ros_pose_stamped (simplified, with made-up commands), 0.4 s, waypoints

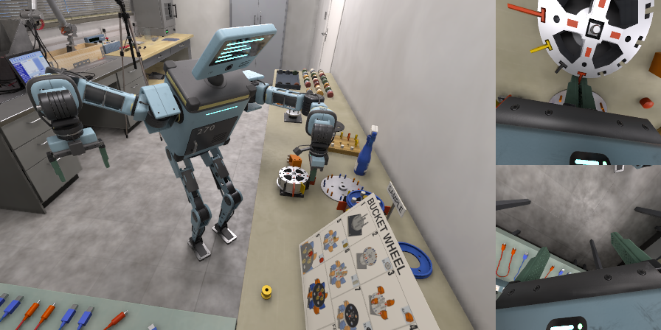R 274 -577 240, 0 0 -100, 0 100 0, 110. L 599 158 71, 0 0 -100, -69 73 0, 3. Base. Camera 1066 -606 708, -62 54 -57, 64 77 3
right_pose: {position: {x: 0.2736, y: -0.5771, z: 0.2400}, orientation: {x: 0.000, y: 1.000, z: -0.001, w: 0.001}}
right_gripper: {position: 0.1100}
left_pose: {position: {x: 0.5989, y: 0.1582, z: 0.0709}, orientation: {x: -0.370, y: 0.929, z: 0.000, w: 0.001}}
left_gripper: {position: 0.0028}
base: {forward: 0.0000, left: 0.0000, turn_left: 0.000}

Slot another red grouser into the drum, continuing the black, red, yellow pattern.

right_pose: {position: {x: 0.2737, y: -0.5768, z: 0.2405}, orientation: {x: 0.000, y: 1.000, z: 0.000, w: 0.000}}
left_pose: {position: {x: 0.5991, y: 0.1583, z: 0.0700}, orientation: {x: -0.368, y: 0.930, z: 0.000, w: 0.001}}
left_gripper: {position: 0.0128}
base: {forward: 0.0001, left: 0.0000, turn_left: -0.001}
